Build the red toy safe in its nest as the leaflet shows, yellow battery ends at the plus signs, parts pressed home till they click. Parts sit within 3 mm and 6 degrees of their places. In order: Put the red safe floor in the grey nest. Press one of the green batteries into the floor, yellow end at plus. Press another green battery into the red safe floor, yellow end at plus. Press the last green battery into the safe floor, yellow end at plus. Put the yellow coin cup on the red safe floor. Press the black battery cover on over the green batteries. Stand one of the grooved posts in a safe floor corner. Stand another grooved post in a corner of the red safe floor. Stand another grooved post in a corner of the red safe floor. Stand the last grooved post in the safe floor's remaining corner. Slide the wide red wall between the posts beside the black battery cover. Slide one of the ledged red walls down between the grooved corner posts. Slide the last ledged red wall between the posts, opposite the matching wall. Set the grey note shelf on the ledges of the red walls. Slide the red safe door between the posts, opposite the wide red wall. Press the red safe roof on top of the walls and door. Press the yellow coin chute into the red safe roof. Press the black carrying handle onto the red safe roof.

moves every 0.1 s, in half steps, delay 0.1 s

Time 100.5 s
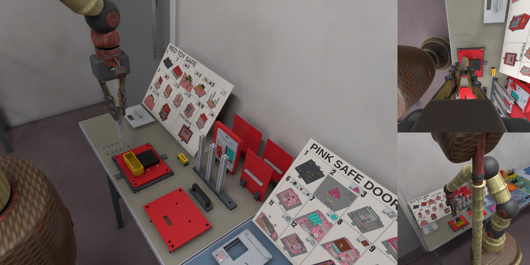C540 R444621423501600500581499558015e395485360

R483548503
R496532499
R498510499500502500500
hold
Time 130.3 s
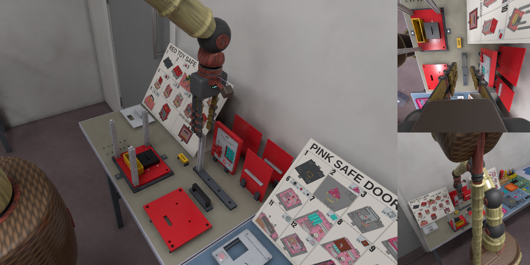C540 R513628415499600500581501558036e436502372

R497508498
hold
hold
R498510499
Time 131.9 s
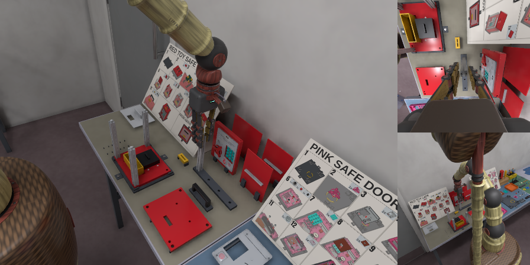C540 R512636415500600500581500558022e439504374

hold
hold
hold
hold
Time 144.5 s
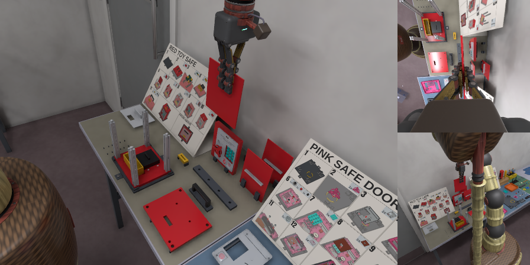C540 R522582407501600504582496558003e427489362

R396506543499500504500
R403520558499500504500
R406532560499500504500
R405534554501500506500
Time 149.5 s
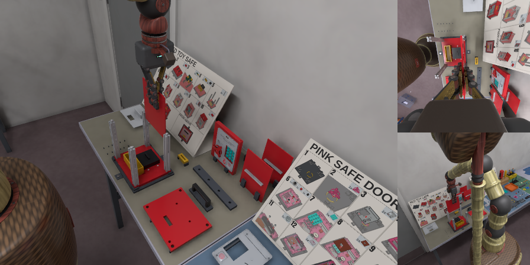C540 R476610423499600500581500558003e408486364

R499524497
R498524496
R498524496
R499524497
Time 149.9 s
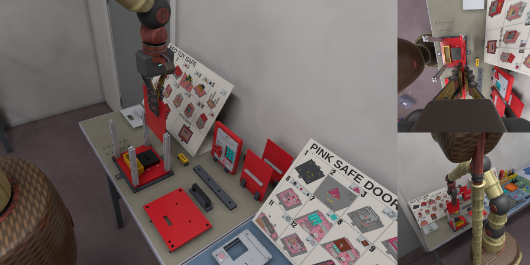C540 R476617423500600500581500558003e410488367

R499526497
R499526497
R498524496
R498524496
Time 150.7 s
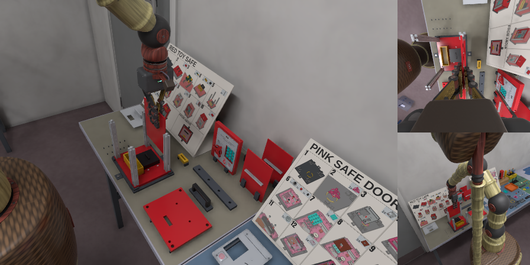C540 R476628423499600500581500558003e414492370

R499524497
R499524497
R498524496
R499524497
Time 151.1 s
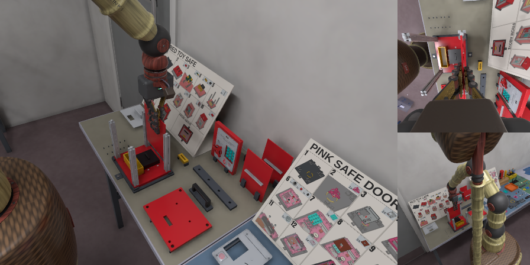C540 R476634423499600500581500558003e417494372

R499524497
R499524497
R499524497
R498522496
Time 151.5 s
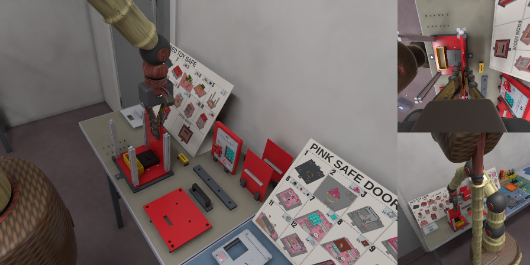C540 R476640423499600500581500558003e419496374

R498512496
hold
hold
R499500497500500500516
hold
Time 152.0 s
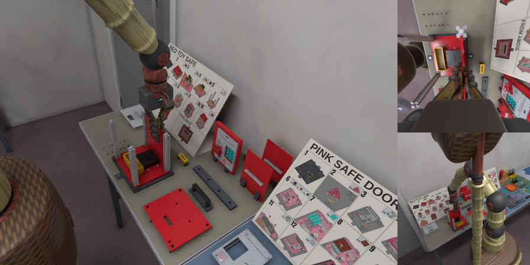C540 R476642423500600500581500558003e421498375

hold
hold
hold
hold
hold
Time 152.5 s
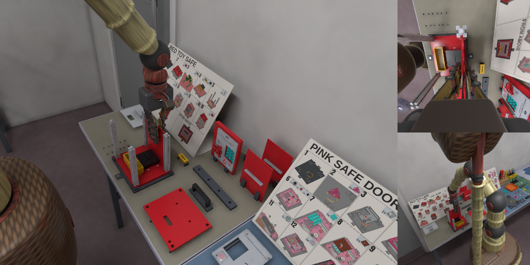C540 R476643423500600500581500558018e421498376

hold
hold
hold
R499474497
R499452497
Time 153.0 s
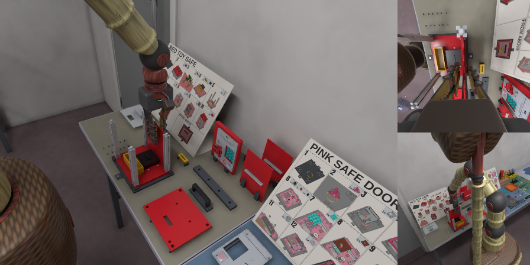C540 R476642423500600500581500558022e420497375

R499436497
R498436496500500500504
R505432496
R513432495
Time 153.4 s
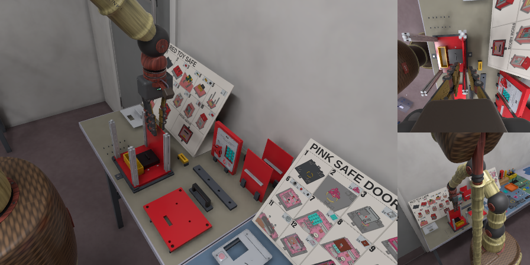C540 R476631423500600500581500558022e416493371

R536436486
R560442475
R584460465
R596480461
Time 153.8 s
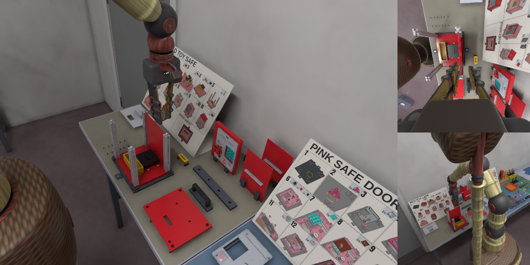C540 R483618421500600501581500558026e414490367

R600496459
R600502459
R598508458
R598510458
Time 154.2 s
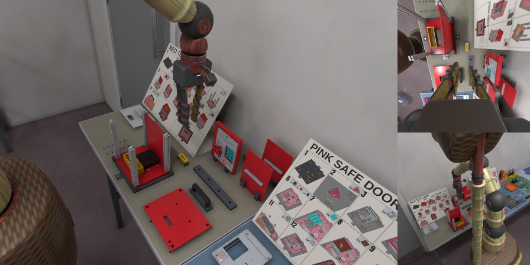C540 R504617413499600500581501558026e426493367

R598512458
R598510458
R598506458
R598504458
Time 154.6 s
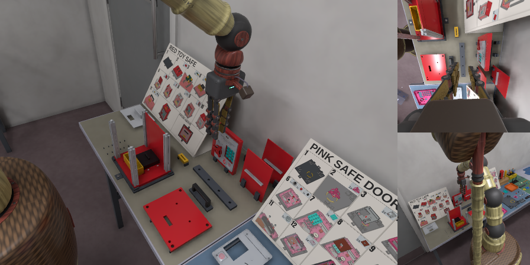C540 R524619405499600500581501558026e440500367

R598504458
R597508460
R588516463
R575524468
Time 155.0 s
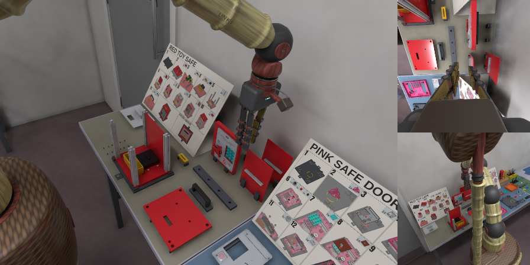C540 R546620396499600500581501558026e454510366

R547530481
R520532492
R501520498
hold
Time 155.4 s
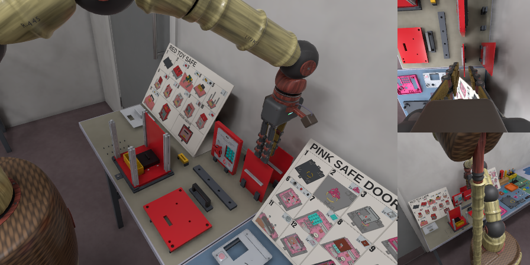C540 R557627391499600500581501558026e463518365

R496496502499502497500
hold
hold
hold
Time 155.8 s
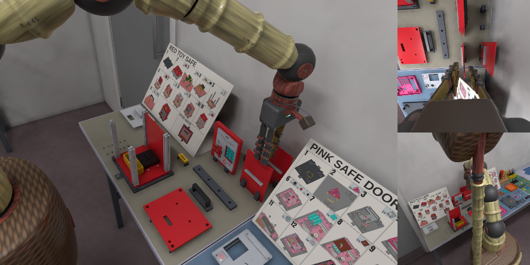C540 R557628392500600500582500557026e463518365

hold
R494496501
R493494503
hold
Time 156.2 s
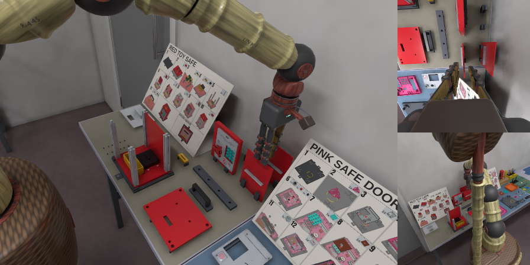C540 R557628392500600500582500557026e463518365

hold
hold
R497520501500498500500
R497544501
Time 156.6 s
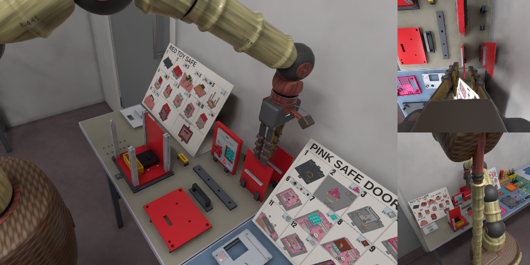C540 R557628392500600500582500557026e463518365

R496564499
R497566501
R496558499
R497542501
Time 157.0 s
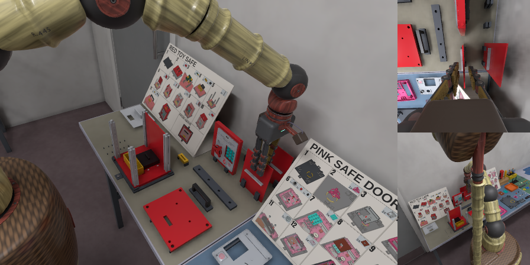C540 R557642392500600500581500558026e466523366

R496522499
hold
hold
R497494501500500500474
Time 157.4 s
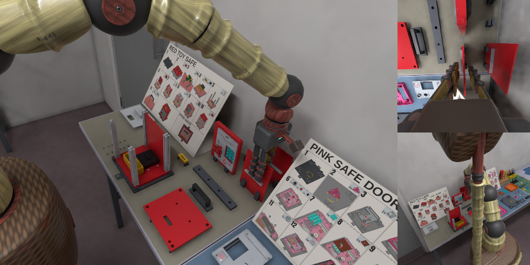C540 R557647392500600500581500558026e468526366

hold
hold
hold
hold
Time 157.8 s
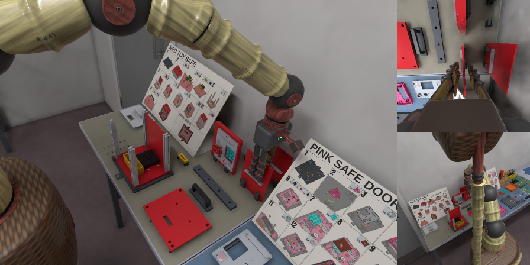C540 R557647392500600500581500558023e468526366

hold
hold
hold
hold
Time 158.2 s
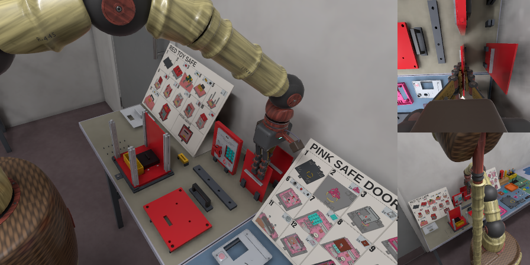C540 R557646392500600500581500558003e468526366

hold
hold
hold
hold
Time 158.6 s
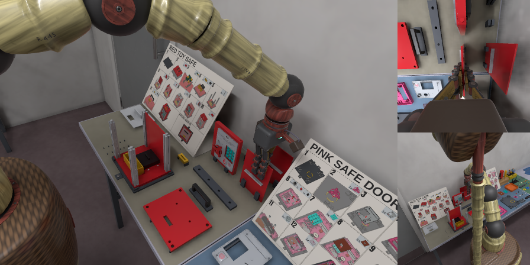C540 R557646392500600500581500558003e468526366

hold
R497474501
R497452501
R497432498500502500500
R490428493500508500500
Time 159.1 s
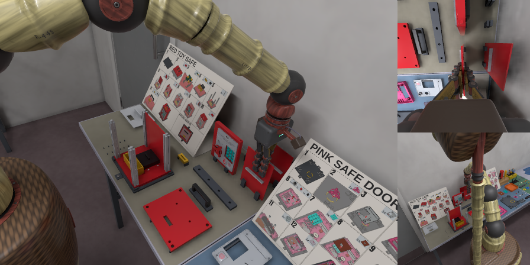C540 R557642392500600500581500558003e466524366

R476422479500520500500
R456420468500532500500
R433426467501540498500
R416434474500544500500
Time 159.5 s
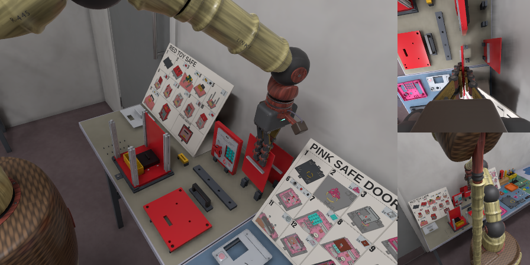C540 R552627388501600500589499547003e459514363

R409442489500548500500
R407446502501548503500
R405450513501550503500
R403450519502552501500
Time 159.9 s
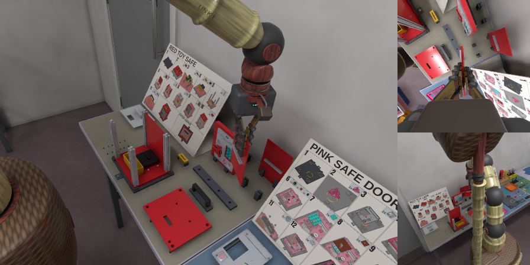C540 R534615385503600501599497515003e442499359

R401452522502552501500
R399454524503552502500
R401456525503552502500
R403458526503552502500
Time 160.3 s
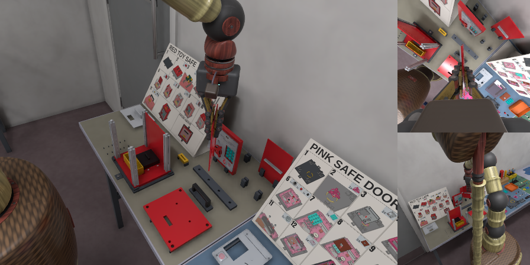C540 R514606389504600501597497477003e423489357

R400462527502550504500
R400464527502550504500
R398466525503548502500
R398470525503544502500
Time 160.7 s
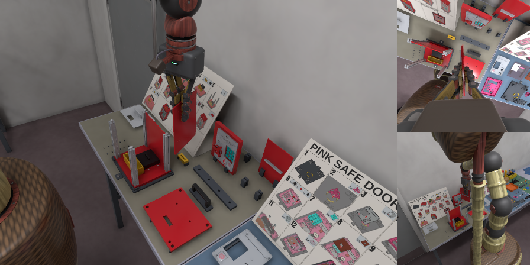C540 R494598394504600502582497444003e405483353

R401478522503540502500
R411488522503536502500
R437504515503524502500
R463518509502512504500
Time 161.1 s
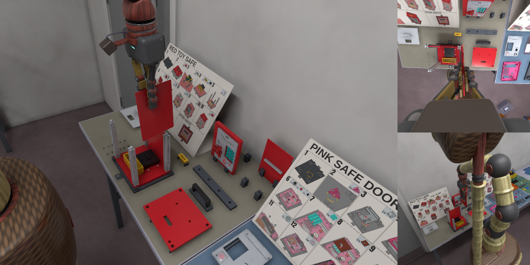C540 R474594399506600502562498422003e390480347

R484516502
hold
hold
hold
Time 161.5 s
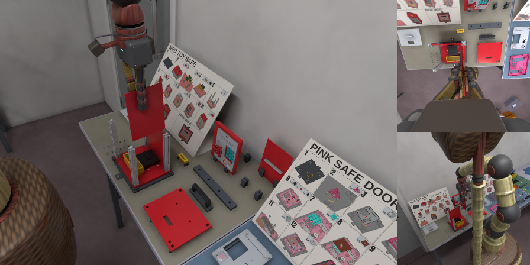C540 R469597401504600503558500418003e388481347

hold
hold
R502498497
hold
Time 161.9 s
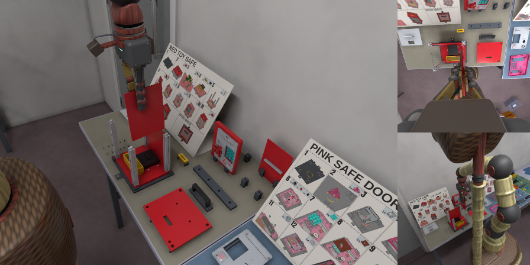C540 R469597401504600503558500419003e388480347

R501498496
hold
hold
hold
R499512497
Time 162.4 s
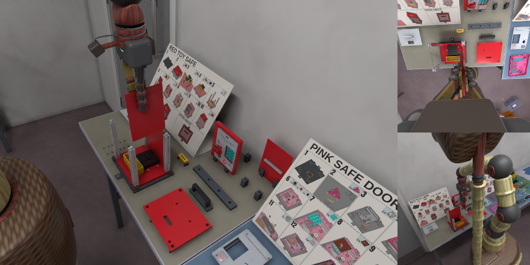C540 R469597400504600503558500419003e388481347

R499524494501500498500
R499524494
R499512497
R498506496
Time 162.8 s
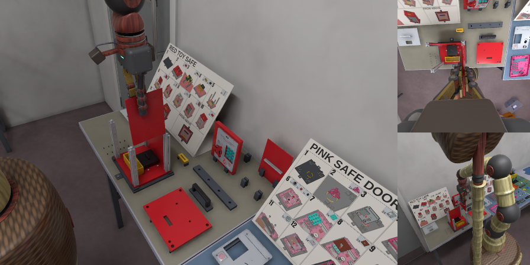C540 R469601400505600503558500419003e389481347

hold
R499500497
R499500497
R498502496
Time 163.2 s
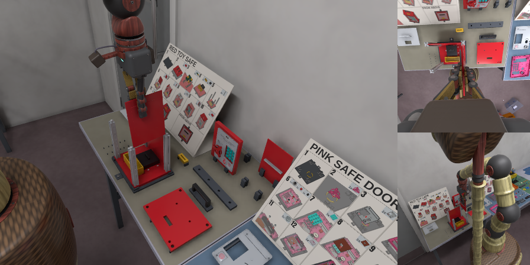C540 R469602400505600503558500419003e390481348

R498502496
R499500497499500502500
R503500499497500505500
R505500503496500507500
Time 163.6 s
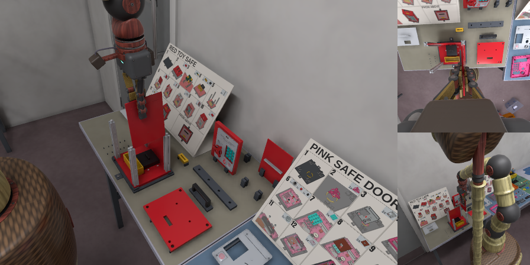C540 R469603400504600503558500419003e390481348

R507500504497500505500
R503500499498500503500
hold
hold
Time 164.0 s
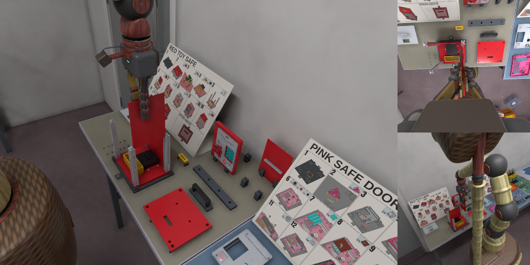C540 R470604401501600500558500419003e394482351

hold
hold
R501508498
R499520497
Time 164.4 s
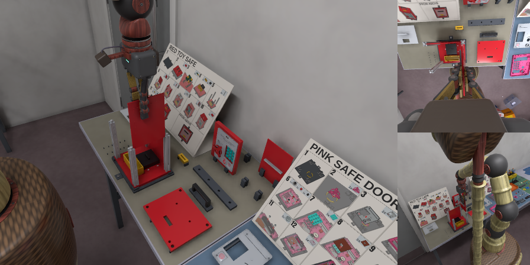C540 R470604401501600500558500419003e394482351

R499526497
R499526497
R499524497
R498524496
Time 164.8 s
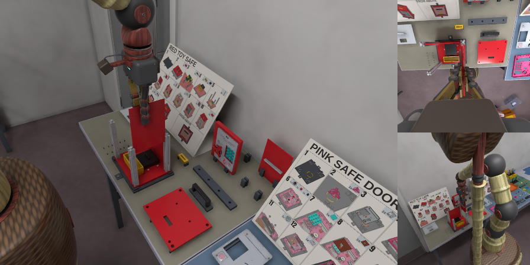C540 R470609401500600500558500419003e397483352

R498524496
R499524497
R499524497
R499526497
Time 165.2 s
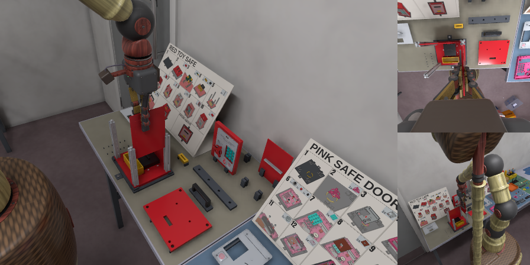C540 R470615401501600500558500419003e399484354

R498526496
R498524496
R499524497
R499524497
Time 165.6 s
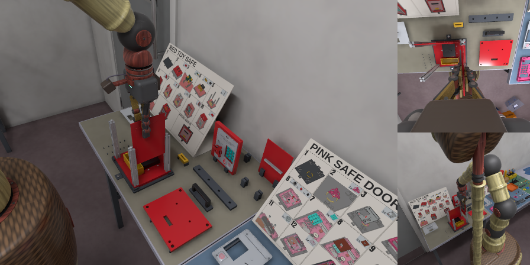C540 R470622401501600500558500419002e403486356

R499524497
R499526497
R499526497
R499524497
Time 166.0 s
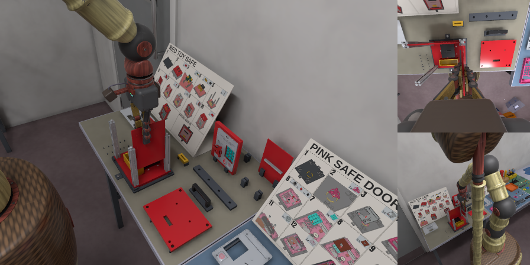C540 R470627401500600500558500419002e405487358

R498524496
R498524496
R499524497
R499524497
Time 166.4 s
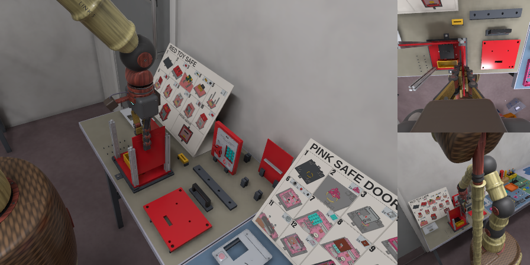C540 R470634401501600500558500419002e409490360

R499526497
R499526497
R498524496
R498520496
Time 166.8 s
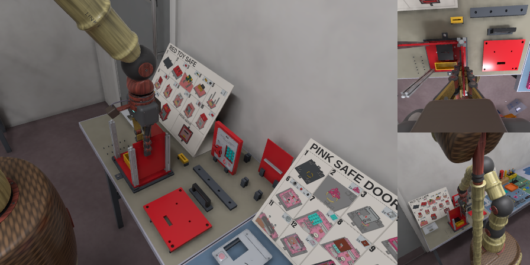C540 R470639401500600500558500419003e412491362

R499510497
R499502497
hold
hold
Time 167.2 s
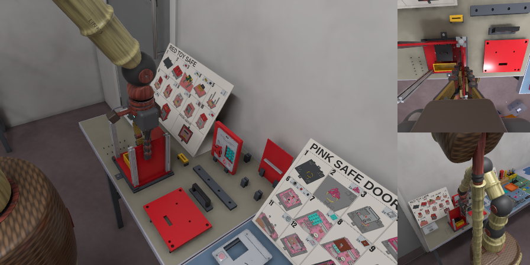C540 R470642401501600500558500419002e414493363

R499498497500500500516
hold
hold
hold
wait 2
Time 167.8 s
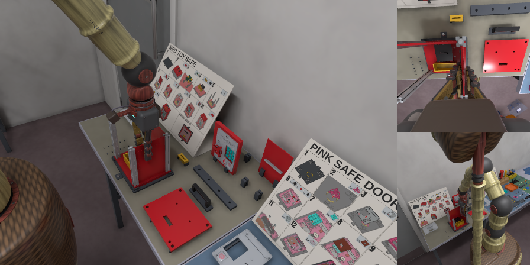C540 R470642401500600500558500419018e414493363

hold
hold
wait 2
R498476499
R498452499
